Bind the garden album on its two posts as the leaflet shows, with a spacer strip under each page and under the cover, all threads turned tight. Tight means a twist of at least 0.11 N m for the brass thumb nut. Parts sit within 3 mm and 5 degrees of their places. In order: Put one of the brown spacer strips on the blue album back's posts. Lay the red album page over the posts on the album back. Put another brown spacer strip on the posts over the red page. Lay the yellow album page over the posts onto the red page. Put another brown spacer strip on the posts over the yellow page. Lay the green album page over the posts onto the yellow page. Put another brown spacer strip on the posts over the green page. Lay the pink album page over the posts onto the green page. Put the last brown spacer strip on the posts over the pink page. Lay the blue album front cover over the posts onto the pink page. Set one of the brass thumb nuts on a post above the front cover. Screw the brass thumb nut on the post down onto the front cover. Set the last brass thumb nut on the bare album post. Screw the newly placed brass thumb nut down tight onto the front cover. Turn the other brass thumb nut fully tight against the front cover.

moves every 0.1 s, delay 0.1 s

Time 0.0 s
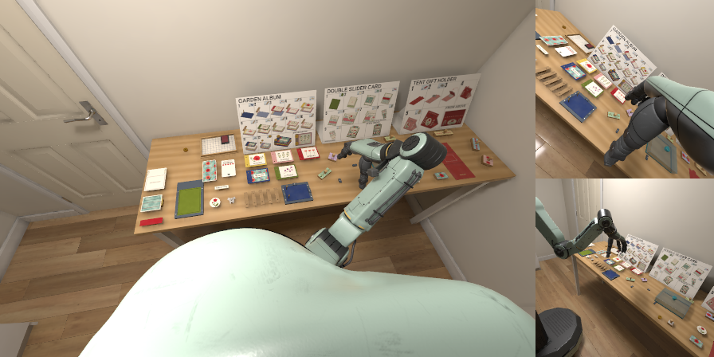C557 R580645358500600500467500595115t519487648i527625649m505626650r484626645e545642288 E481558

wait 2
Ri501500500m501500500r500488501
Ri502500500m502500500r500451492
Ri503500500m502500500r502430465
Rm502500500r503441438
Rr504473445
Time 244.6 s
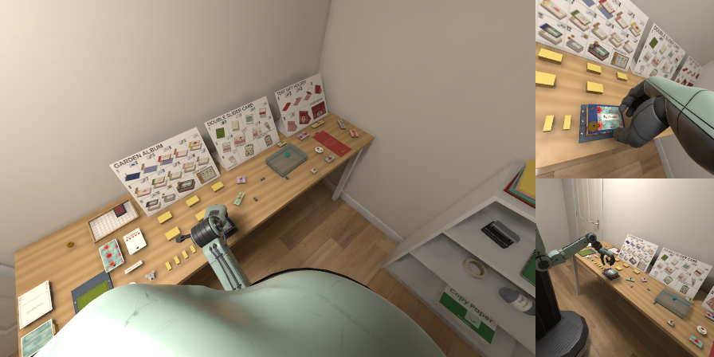C552 R452695346500600502490498600036t520529648i531584650m508583649r487549579e508662249 E533552

R501500500 B500500447
B500500442
B500500439
B500500436
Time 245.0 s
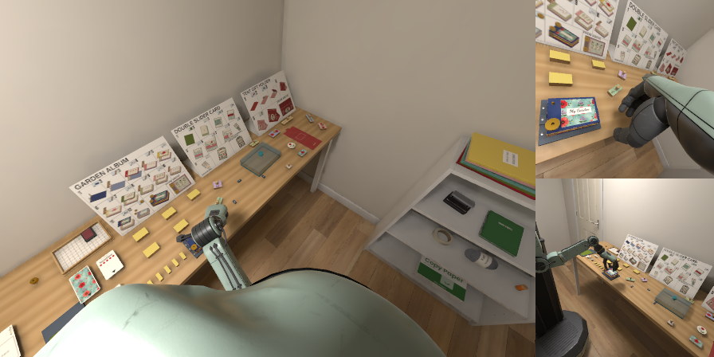C552 R452694346500600502490498600036t520529648i531584650m508583649r487549579e508662249 E533552

B500500436
B500500436
B500500438
B500500440
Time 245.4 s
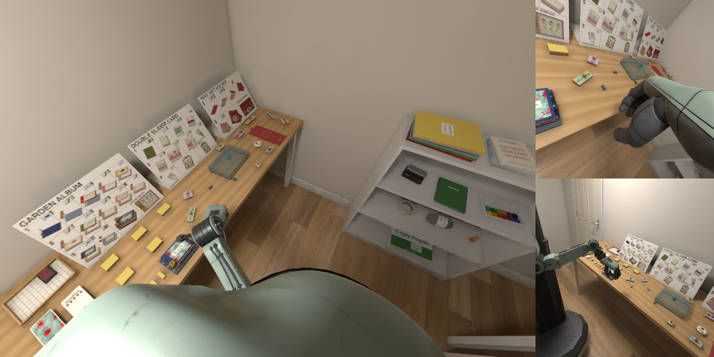C552 R452694346500600502490498600036t520529648i531584650m508583649r487549579e508662249 E533552

B500500444
B500500449
B500500454
B500500461
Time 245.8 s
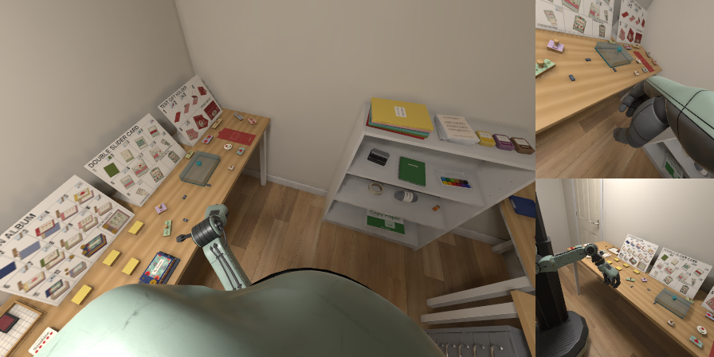C552 R452694346500600502490498600036t520529648i531584650m508583649r487549579e508662249 E533552

B500500469
R499500500 B500500477
B500500485
R499500500
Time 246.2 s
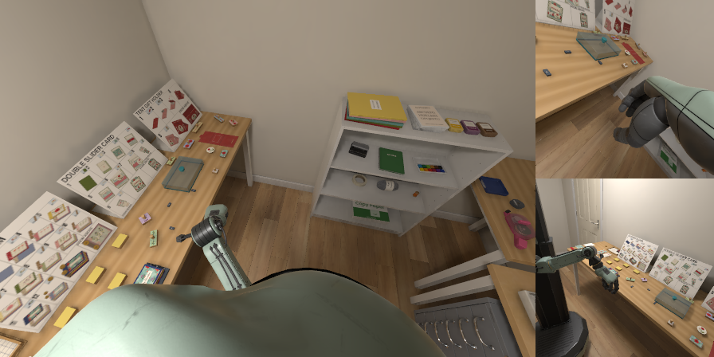C552 R452695346500600502490498600036t520529648i531584650m508583649r487549579e509662249 E533552

B496500500
B487500501
B477500500
B469500500
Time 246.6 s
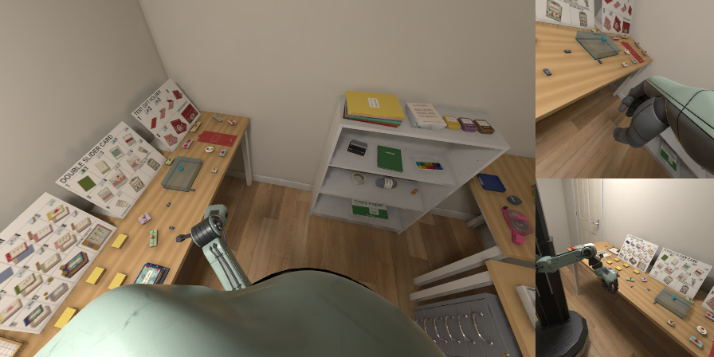C552 R451695346500600502490498600036t520529648i531584650m508584649r487549579e509662249 E533552

B462500500
B454500500
B449500500
B445500500
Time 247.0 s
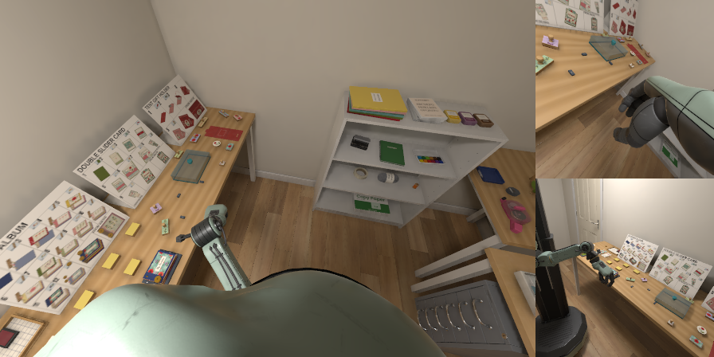C552 R452695346500600502490498600036t520529648i531584650m508584649r487549579e510662251 E533552

R499499498 B442500500
B441500500
B442500500
B444500500
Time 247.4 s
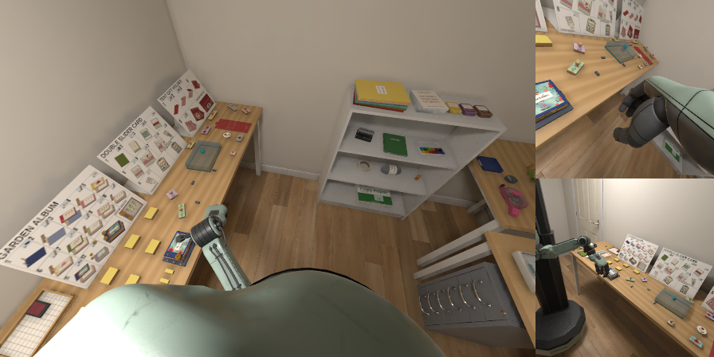C551 R452694346500600502490498600036t520529648i531584650m508584649r487549579e511662252 E533552

B447500500
B452500500
B459500500
B467500499
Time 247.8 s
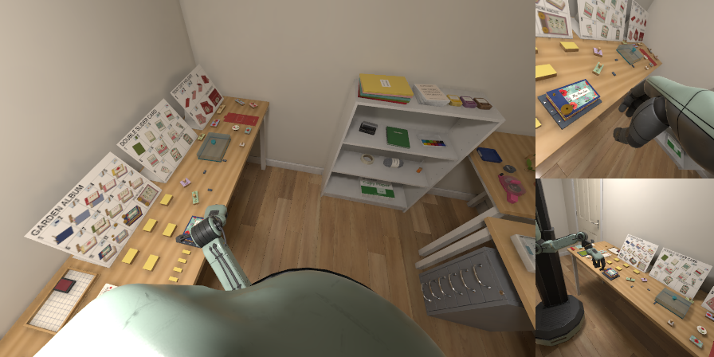C551 R452694346500600502490498600036t520529648i531584650m508584649r487549579e510662252 E533552

B475500499
B484500500
hold
B499500502
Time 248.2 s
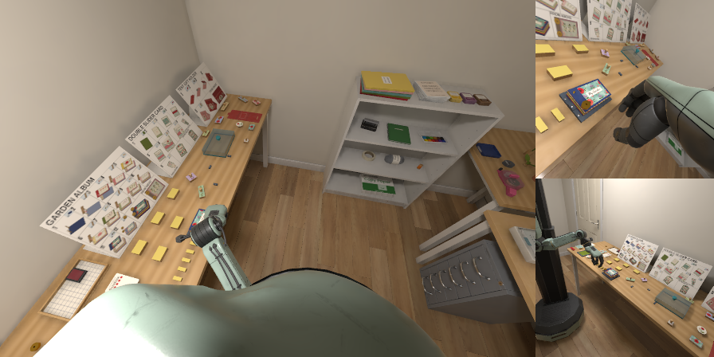C551 R452694346500600503490497600036t520529648i531584650m508584649r487549579e509662250 E533552

B500500506
B500500511
B500500515
B500500519
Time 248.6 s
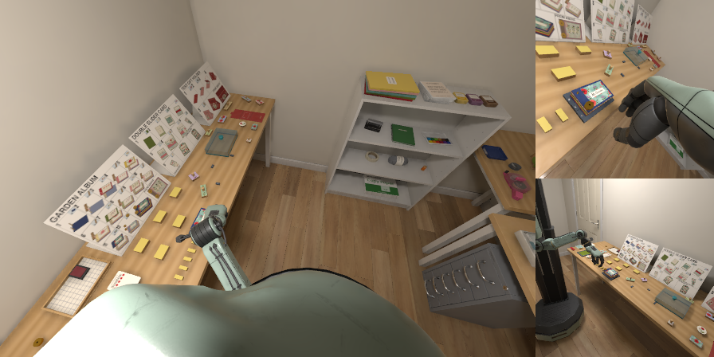C552 R452694346500600502490498600036t520529648i531584650m508584649r487549579e509662249 E533552

B500500524
B500500528
B500500532
B500500535
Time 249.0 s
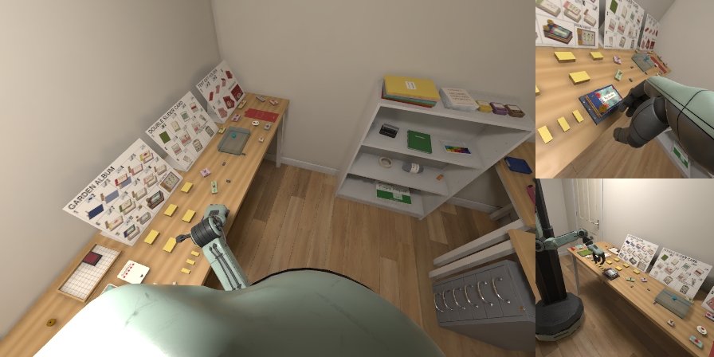C552 R452694346500600502490498600036t520529648i531584650m508584649r487549579e509662249 E533552

R499500499 B500500539
B500500543
B500500546
B500500549
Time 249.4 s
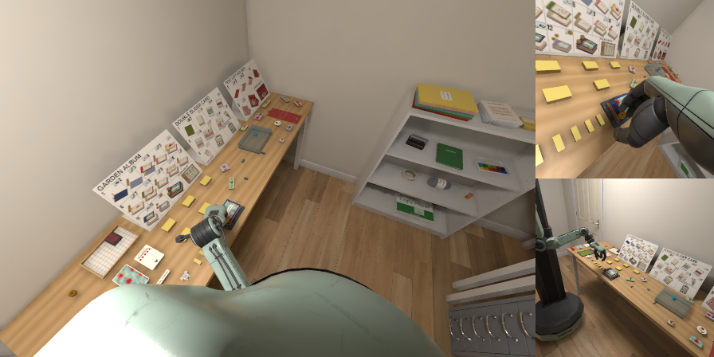C552 R451694346500600502490498600036t520529648i531584650m508584649r487549579e509662249 E533552

B500500552
B500500555
B500500558
B500500560
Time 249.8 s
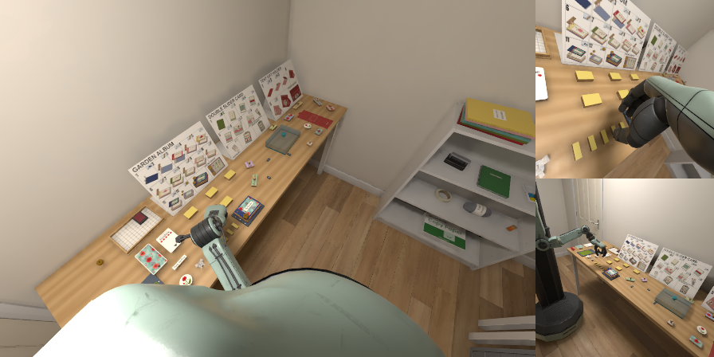C552 R452695346500600502490498600036t520529648i531584650m508584649r487549579e509662249 E533552

R499500500500499500500 B500500562
B500500564
B500500566
B500500567
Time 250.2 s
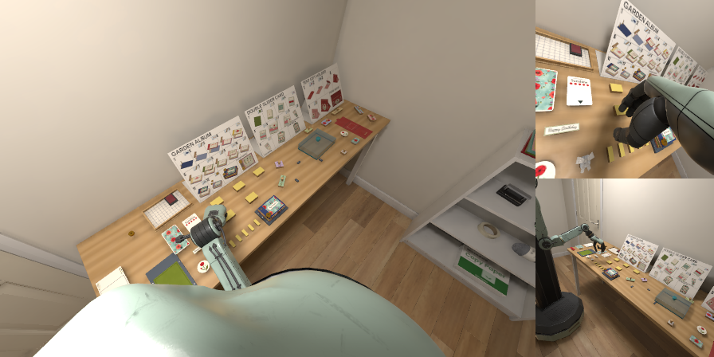C552 R451695346500600502489498599036t520529648i531584650m508584649r487549579e509662249 E533552

B500500568
B500500568
B500500569
B500500569
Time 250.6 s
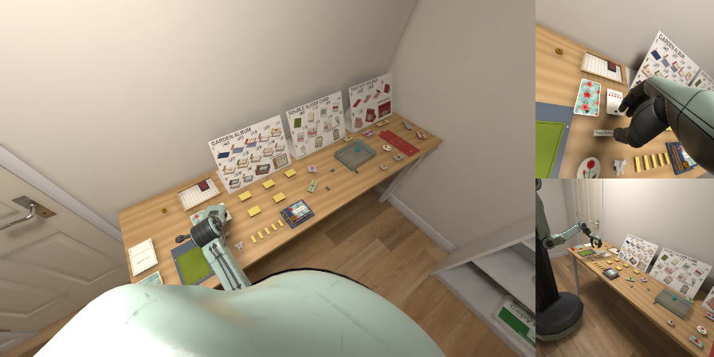C552 R451695346500600502489498599036t520529648i531584650m508584649r487549579e509662249 E533552

B500500569
B500500569
B500500569
B500500568
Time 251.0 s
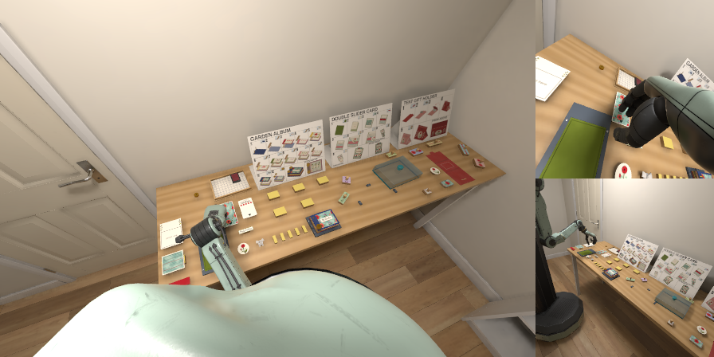C552 R451695346500600502490498599036t520529648i531584650m508584649r487549579e509662249 E533552

B500500566
B500500564
B500500563
B500500562
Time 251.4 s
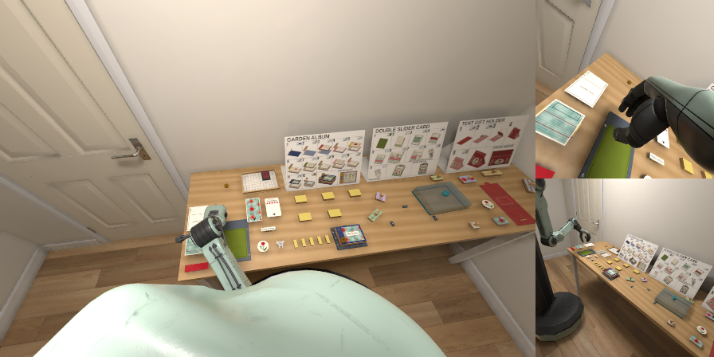C552 R451695346500600502490498599036t520529648i531584650m508584649r487549579e509662249 E533552

B500500559
B500500556
B500500554
B500500551
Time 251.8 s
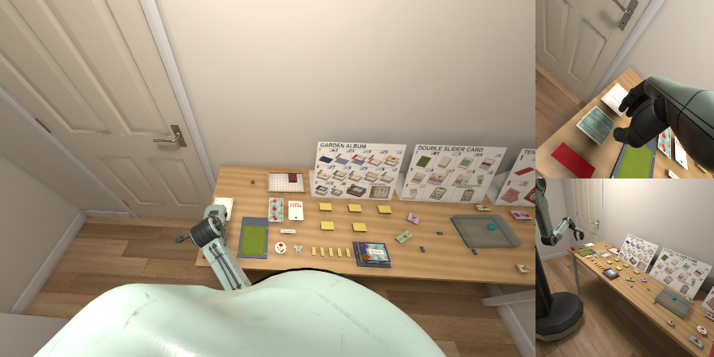C552 R451695346500600502490498599036t520529648i531584650m508584649r487549579e509662249 E533552

R501500500 B500500548
B500500545
B500500541
B500500537
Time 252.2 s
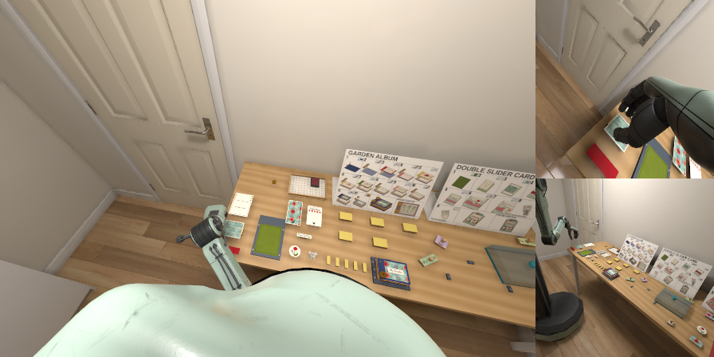C552 R451695346500600502489498599036t520529648i531584650m508584649r487549579e509662249 E533552

B500500533
B500500529
B500500525
B500500521
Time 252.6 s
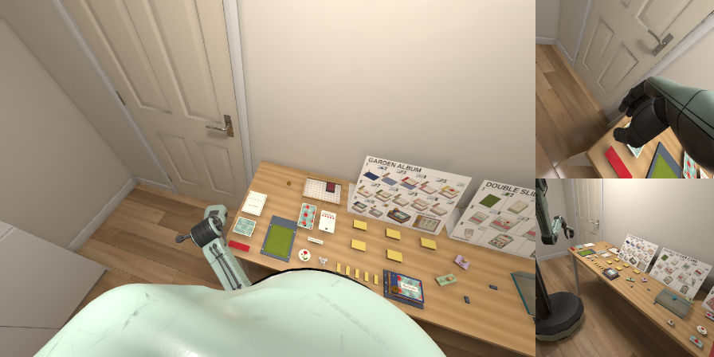C552 R451695346500600502490498599036t520529648i531584650m508584649r487549579e509662249 E533552

B500500517
R501499501 B500500513
B500500509
hold
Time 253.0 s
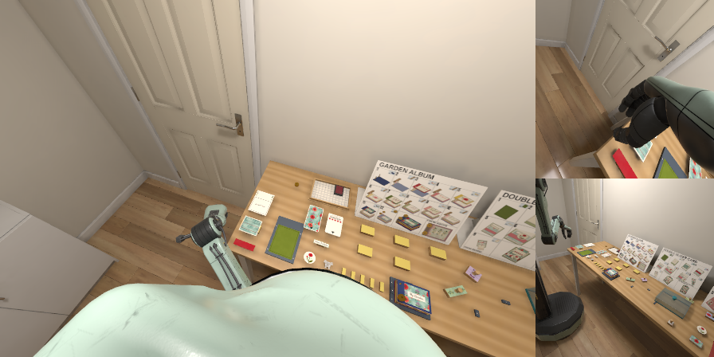C552 R452694346500600502489498599036t520529648i531584650m508584649r487549579e509662249 E533552

hold
hold
E496500
E477500
E446500
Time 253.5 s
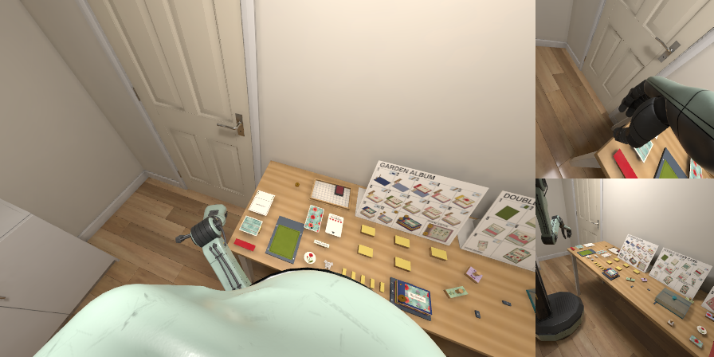C552 R450694346500600502488498599036t520529648i531584650m508584649r487549579e509662249 E532552

E413500
E389500
E381500
E391500
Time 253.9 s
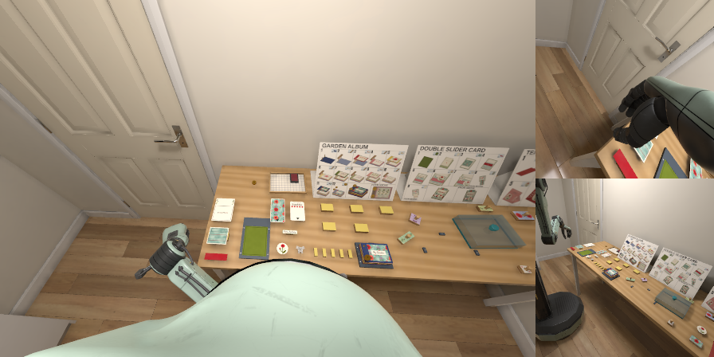C552 R413694318499600502452498588036t520529648i531584650m508584649r487549579e503662250 E511552

E417500
E451500
hold
hold
